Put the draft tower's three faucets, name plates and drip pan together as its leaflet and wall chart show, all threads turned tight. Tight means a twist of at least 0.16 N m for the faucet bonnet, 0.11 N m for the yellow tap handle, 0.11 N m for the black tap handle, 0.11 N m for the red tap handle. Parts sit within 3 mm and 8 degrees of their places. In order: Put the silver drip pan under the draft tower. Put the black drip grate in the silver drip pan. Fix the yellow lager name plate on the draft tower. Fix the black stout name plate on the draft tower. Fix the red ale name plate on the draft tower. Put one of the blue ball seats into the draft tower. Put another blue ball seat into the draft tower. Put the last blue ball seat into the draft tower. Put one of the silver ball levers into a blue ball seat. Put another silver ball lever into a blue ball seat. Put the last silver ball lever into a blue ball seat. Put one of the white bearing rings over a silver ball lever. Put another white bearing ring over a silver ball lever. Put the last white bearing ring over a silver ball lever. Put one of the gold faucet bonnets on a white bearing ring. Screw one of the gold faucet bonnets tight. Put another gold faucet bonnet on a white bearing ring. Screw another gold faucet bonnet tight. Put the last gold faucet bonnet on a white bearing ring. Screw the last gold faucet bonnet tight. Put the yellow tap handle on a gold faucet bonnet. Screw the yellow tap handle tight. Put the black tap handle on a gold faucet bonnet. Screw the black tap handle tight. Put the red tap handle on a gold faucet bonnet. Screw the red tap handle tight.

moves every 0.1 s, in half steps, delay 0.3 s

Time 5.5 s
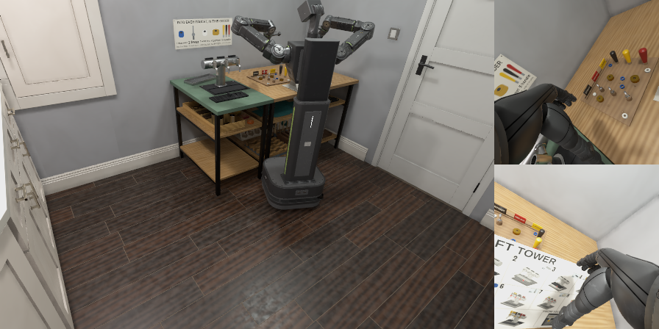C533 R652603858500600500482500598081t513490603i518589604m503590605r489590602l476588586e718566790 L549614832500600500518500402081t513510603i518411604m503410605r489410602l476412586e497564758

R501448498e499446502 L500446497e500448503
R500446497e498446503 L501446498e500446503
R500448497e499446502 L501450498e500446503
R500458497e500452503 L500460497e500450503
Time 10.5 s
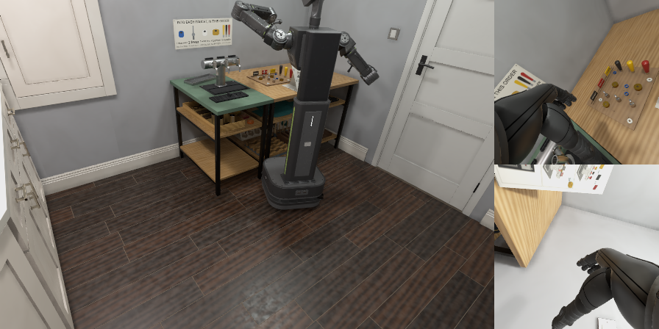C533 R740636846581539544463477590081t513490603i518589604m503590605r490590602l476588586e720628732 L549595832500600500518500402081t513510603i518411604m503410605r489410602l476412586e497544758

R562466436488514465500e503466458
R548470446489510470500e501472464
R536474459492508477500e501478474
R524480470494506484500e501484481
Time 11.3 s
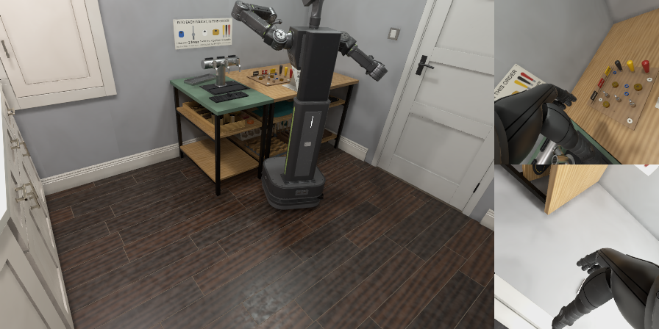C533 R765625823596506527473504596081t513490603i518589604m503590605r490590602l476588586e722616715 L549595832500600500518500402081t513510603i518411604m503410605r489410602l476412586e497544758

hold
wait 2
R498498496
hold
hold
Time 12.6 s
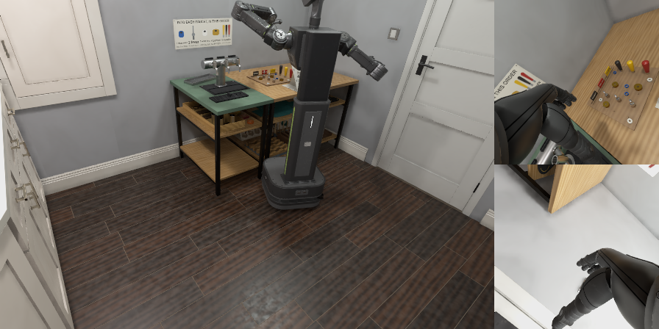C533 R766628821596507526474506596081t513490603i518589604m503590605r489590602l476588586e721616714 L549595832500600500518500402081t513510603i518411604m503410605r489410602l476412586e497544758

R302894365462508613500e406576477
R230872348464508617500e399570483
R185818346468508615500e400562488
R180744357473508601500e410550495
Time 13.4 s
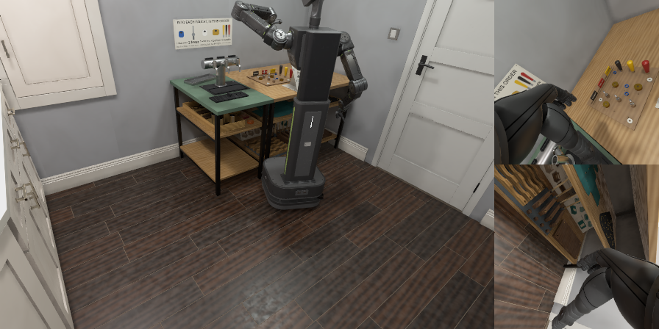C533 R702735782539592502471510595081t513490603i518589604m503590605r490590602l476588586e693638708 L549595832500600500518500402081t513510603i518411604m503410605r489410602l476412586e497544758

hold
hold
hold
hold
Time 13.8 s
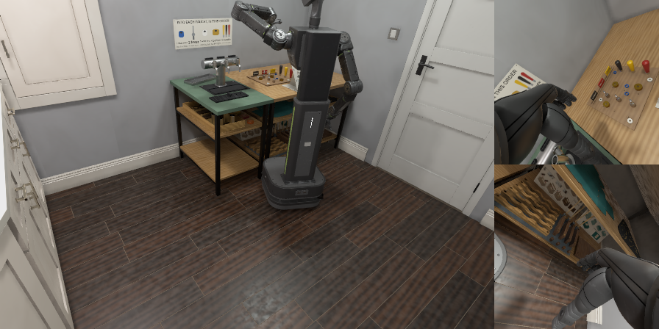C533 R681744774520598496470510595081t513490603i518589604m503590605r489590602l476588586e686641708 L549595832500600500518500402081t513510603i518411604m503410605r489410602l476412586e497544758

hold
R503500500
R504500501
hold
hold
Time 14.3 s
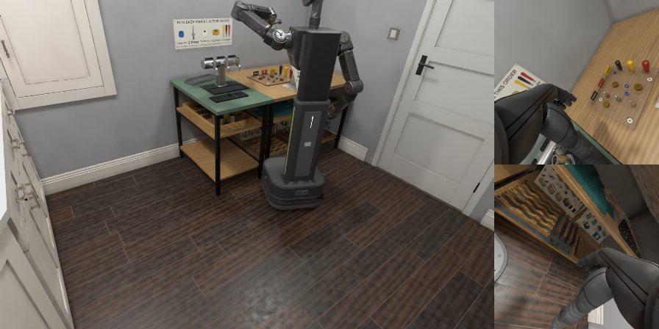C533 R681744774519598496470510595081t513490603i518589604m503590605r490590602l476588586e687641708 L549595832500600500518500402081t513510603i518411604m503410605r489410602l476412586e497544758

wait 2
L501500498
L503504502500502500500
L507510507503504500500e498516513
L511518515503506500500e495530521
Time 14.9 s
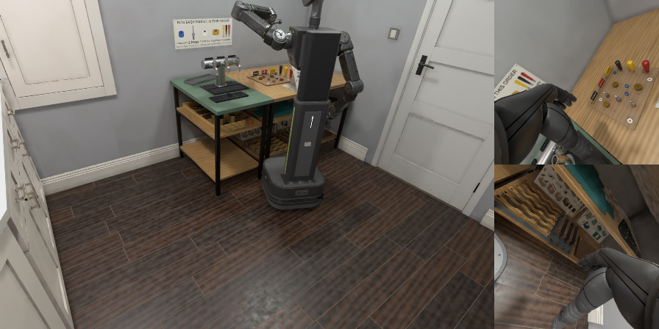C533 R681744774519598496470510595081t513490603i518589604m503590605r489590602l476588586e687641709 L549596832500600500518500402081t513510603i518411604m503410605r489410602l476412586e497544758

L515528523504508498500e494544530
L516538529505510496500e495556535
L517546534508510496500e492566536
L518554537509510494500e492578536
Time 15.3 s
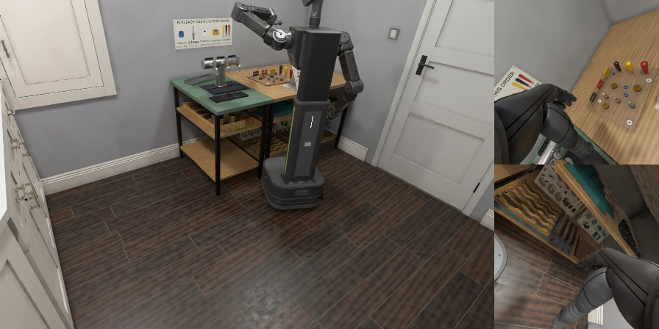C533 R681744774519598496470510595081t513490603i518589604m503590605r489590602l476588586e687641709 L550598834500600501516501401081t513510603i518411604m503410605r489410602l476412586e497546760

L517562539510508493500e490590532
L512570538511506491500e492604529
L505576538513504492500e490612517
Re501504498 L495584535513500492500e493622510
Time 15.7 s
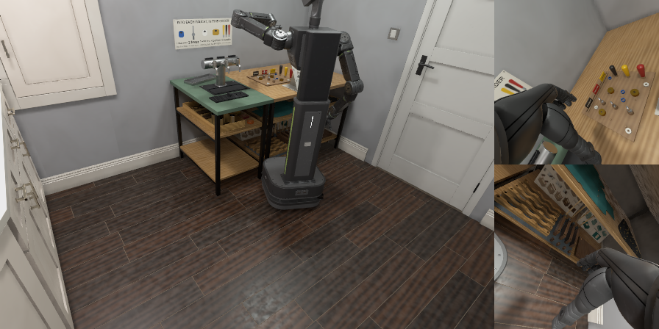C533 R681744774519598496470510595081t513490603i518589604m503590605r489590602l476588586e687641709 L553606841503600504510504401081t513510603i518411604m503410605r489410602l476412586e496557766

L484590530513494492500e493626495
L471596524512490494500e498624486
L460600516510486497500e498622472
L448604507508484499500e501616461
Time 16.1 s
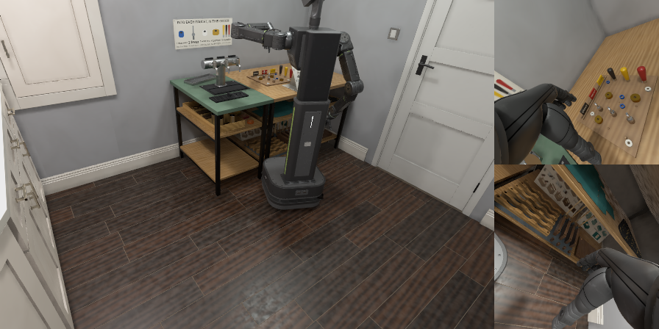C533 R681744774519598496470510595081t513490603i518589604m503590605r489590602l476588586e688641708 L553621848508599511509510401081t513510603i518411604m503410605r489410602l476412586e494580770

L438606498506480502500e503612451
L430604487505480506500e503600443
L427600478504478508500e504588439
L426594472502480511500e505574437
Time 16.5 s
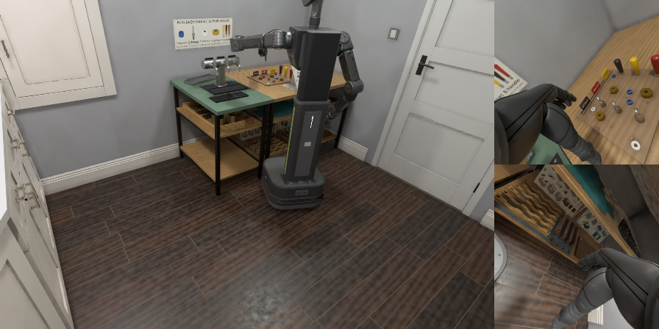C533 R681744774519598496470510595081t513490603i518589604m503590605r489590602l476588586e687641708 L547636851509598516516514402081t513510603i518411604m503410605r489410602l476412586e494595767

L430584467499480512500e506562440
L437572465499484512500e505548447
L445560466499486512500e504538453
L456546472499490509500e504528463
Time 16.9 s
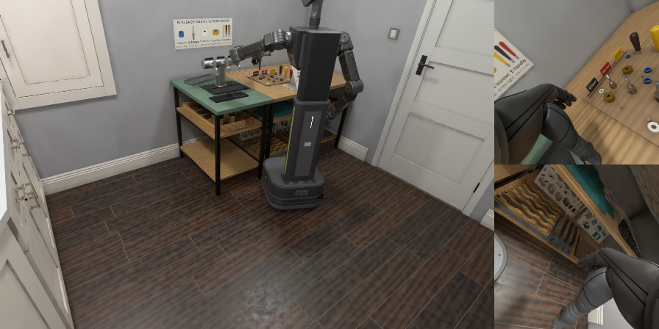C533 R681744774519598496470510595081t513490603i518589604m503590605r489590602l476588586e688641708 L534652848502598518527516405081t513510603i518411604m503410605r489410602l476412586e495610757

L471530479498492506500e503518475
L484516488
R500500500
hold
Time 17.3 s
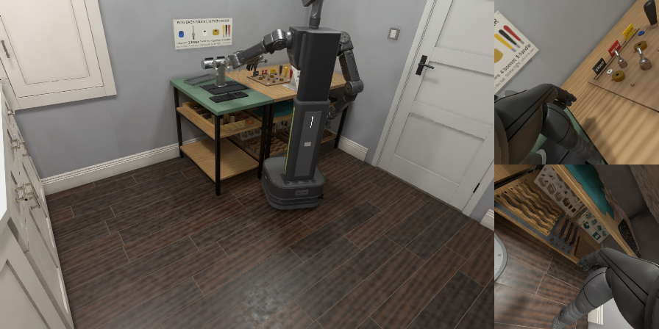C533 R681744774519598496470510595081t513490603i518589604m503590605r489590602l476588586e688641708 L525662842496599517533517407081t513510603i518411604m503410605r489410602l476412586e495617749

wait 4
L502496497
hold
hold
hold
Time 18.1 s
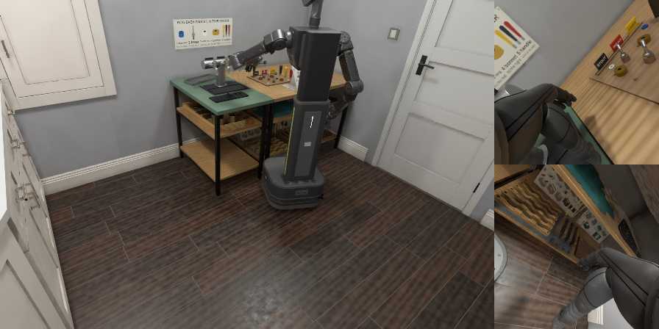C533 R681744774519598496470510595081t513490603i518589604m503590605r489590602l476588586e687641709 L524664841495599516534517408081t513510603i518411604m503410605r489410602l476412586e496619747

hold
E510504
E534513
E562523
E579529
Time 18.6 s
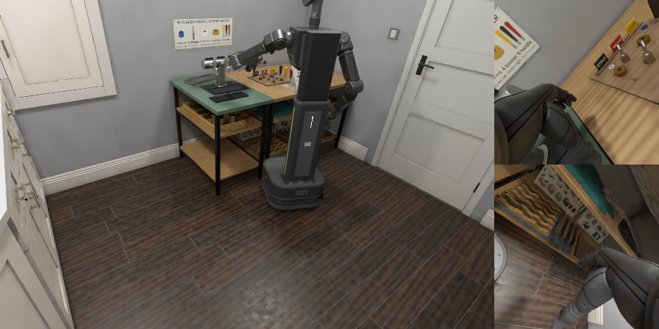C533 R681744774519598496470510595081t513490603i518589604m503590605r489590602l476588586e687641709 L524663841495599516534517408081t513510603i518411604m503410605r489410602l476412586e496618747

E574527
E549518
hold
hold
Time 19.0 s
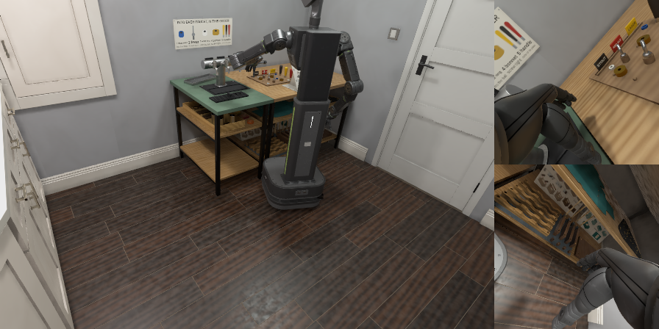C533 R681744774519598496470510595081t513490603i518589604m503590605r489590602l476588586e687641709 L524663841495599516534517408081t513510603i518411604m503410605r489410602l476412586e496618747

hold
hold
hold
hold
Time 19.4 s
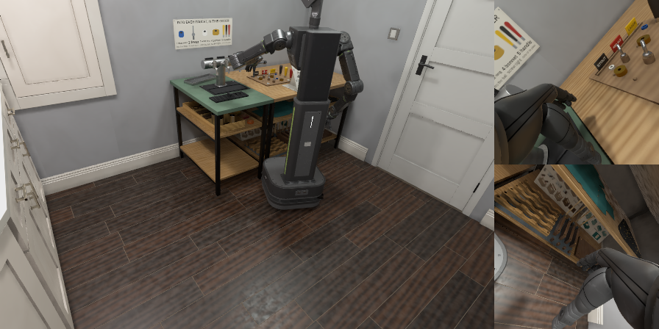C533 R681744774519598496470510595081t513490603i518589604m503590605r489590602l476588586e687641709 L524663841495599516534517408081t513510603i518411604m503410605r489410602l476412586e496618747

hold
L502498499e489474512
Le479450523
L502498499e474432529
Le478430531
L502498499500500500500e482432531
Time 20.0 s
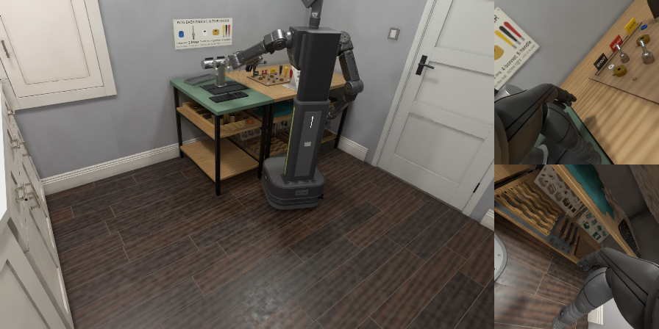C533 R681744774519598496470510595081t513490603i518589604m503590605r490590602l476588586e687641709 L524664841494599516534517408081t513510603i518411604m503410605r489410602l476412586e495618747

Le486436530
Le490440528
L499498498e494438530
Le497438533
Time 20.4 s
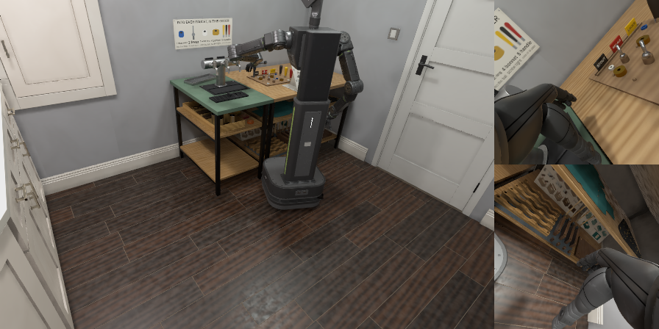C533 R681744774519598496470510595081t513490603i518589604m503590605r489590602l476588586e687641709 L524664841494598517534518408081t513510603i518411604m503410605r489410602l476412586e491606753

Le501436535
Le506436539
Le510434541
Le512432540
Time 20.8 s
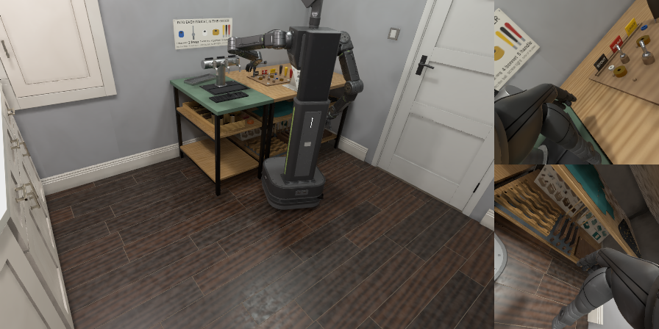C533 R681744774519598496470510595081t513490603i518589604m503590605r489590602l476588586e687641709 L524664841494598517534518408081t513510603i518411604m503410605r489410602l476412586e490596758

hold
hold
hold
hold
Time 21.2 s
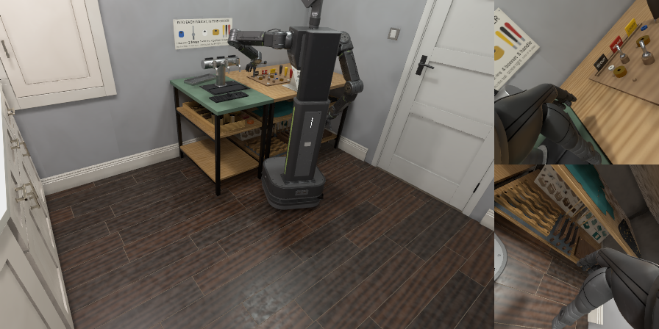C533 R681744774519598496470510595081t513490603i518589604m503590605r489590602l476588586e687641708 L524664841495598517534518408081t513510603i518411604m503410605r489410602l476412586e491583765

hold
L501472497498504501500t500495501i500505501m500505500r500505500l500503502
L502442499497508502500t500490501i500510501m500511500r500511500l500508504e485480474
L502406499495514503500t500489501i500513501m500512500r500512500l500509504e479474457
L502382499495518503500t500488500i500512500m500512500r500512500l501509504
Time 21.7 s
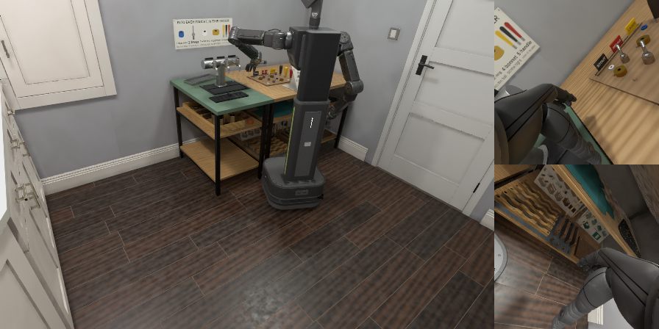C533 R681744774519598496470510595081t513490603i518589604m503590605r489590602l476588586e687641708 L524663841494599516534517408081t513510603i518411604m503411605r489410602l476412586e492582766

L502366499494520502500t500488500i500511500m500512500r500512500l500508502
L502358499492522503500t500489500i500511500m500512500r500512500l500511501
L502354499492522503500t500488500i500511500m500512500r500512500l500513500
L502354499492524503500t500489500i500507500m500507500r500507500l500511500e495444467
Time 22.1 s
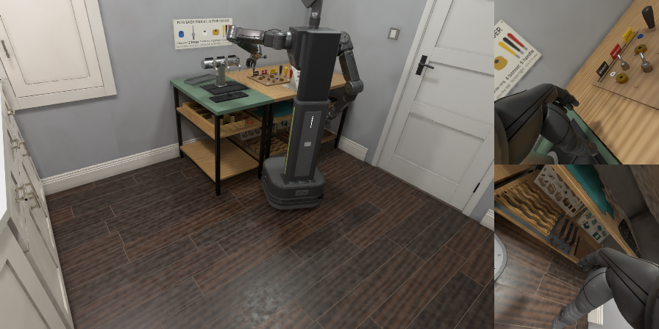C533 R681744774519598496470510595081t513490603i518589604m503590605r489590602l476588586e687641708 L524651841494599514528515405061t513498605i518425606m503423605r490423602l477421590e489578760

L503354501492524503500t500490499i500505499m500502499r500505500l500506500e500444474
L503354501492522503500t500501500i500503500m500502500r500502500
L503354501492522503500t500499500m500503500r500503500l500501500
L503354501492522503500t501487497i500508499m500504500
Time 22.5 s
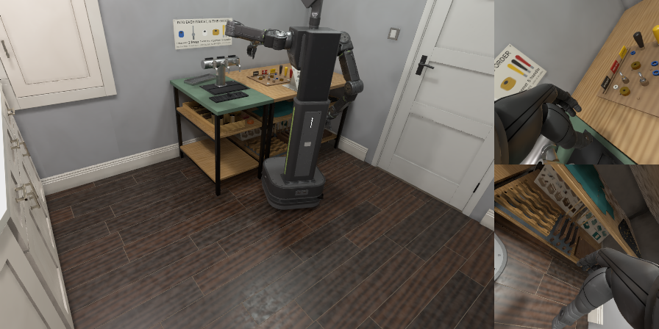C533 R681744774519598496470510595081t513490603i518589604m503590605r489590602l476588586e687641708 L524624841494599511513511402031t513482605i518438606m503438605r490438602l477438592e487567752

L503354498492522503500t500499500i500501500m500501500r500501500
L503354498492522503500t500502500m500501500e518440502
L503356498492522503500e522440507
L503362498492522503500e525442512
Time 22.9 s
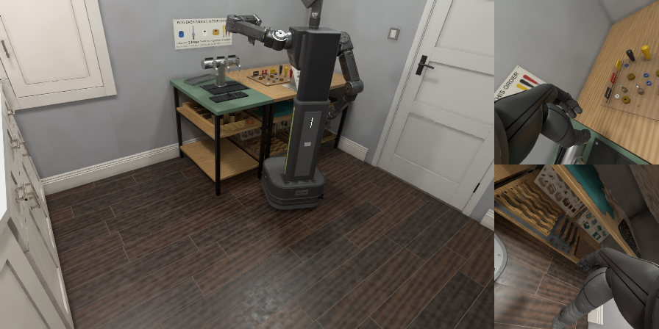C533 R681744774519598496470510595081t513490603i518589604m503590605r489590602l476588586e687641708 L524603842494600507502508400024t513478604i518442605m503441605r490441602l477439592e488561751

L503374498494520502500e527448516
L504388499495518503500e529448515
L503406501497514502500e530448509
L503424498497512502500e528452506
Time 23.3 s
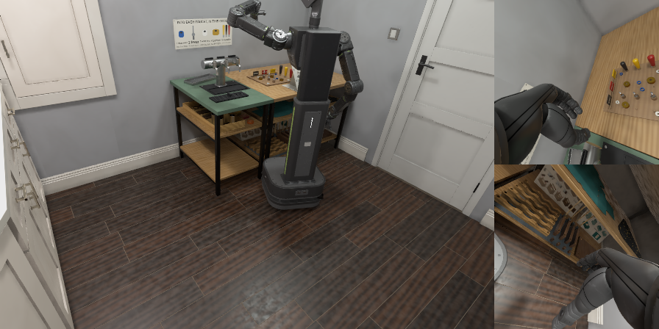C533 R681744774519598496470510595081t513490603i518589604m503590605r489590602l476588586e687641709 L524578841493600504489503401026t513480604i518442605m503442605r490441602l477439592e491552752

L502450496
hold
hold
L500498500
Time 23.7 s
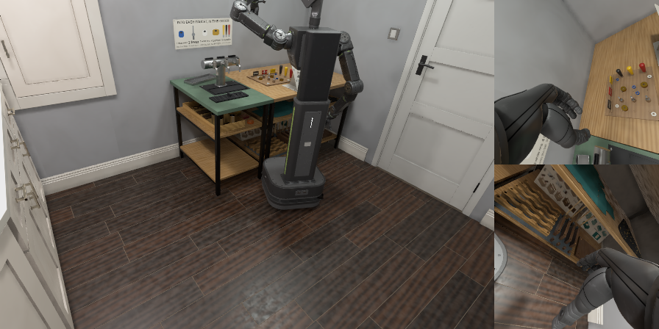C533 R681744774519598496470510595081t513490603i518589604m503590605r489590602l476588586e687641709 L524560842492600501479500402026t513480604i518442605m503442605r490441602l477439592e496542754

hold
hold
B499501500
B497504498
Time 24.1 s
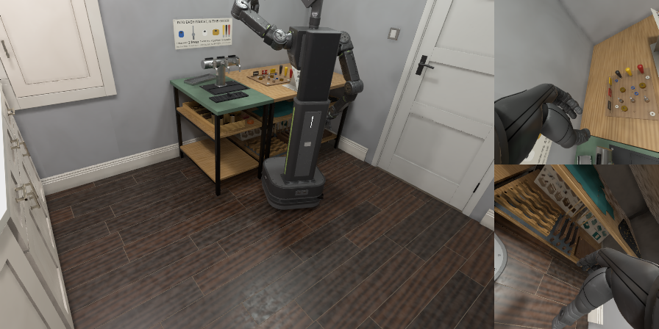C533 R681744774519598496470510595081t513490603i518589604m503590605r489590602l476588586e687641709 L524558841492600501478499402026t513480604i518442605m503442605r490441602l477439592e497542754

B493508496
B489512494
B485516492
B482520489
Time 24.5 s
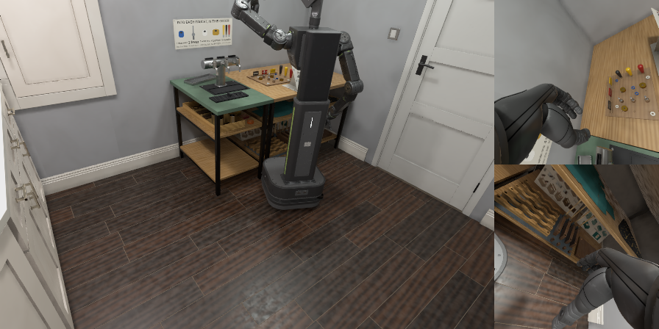C533 R681744774519598496470510595081t513490603i518589604m503590605r489590602l476588586e687641708 L524558842492600501478499402026t513480604i518442605m503442605r490441602l477439592e496541754

B478524487
B475528485
B472532484
B469536482
